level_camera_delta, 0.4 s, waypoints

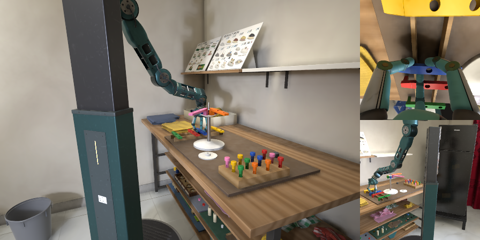R 123 350 1281, -1 100 5, -16 4 -99, 30, tips 0 -24 151, 19 11 151, -22 13 152. Base. Camera 401, -1 21 98, 100 3 0

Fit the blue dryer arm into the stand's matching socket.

R500478500500499500482t500507498i491495496m512493495 B500500500
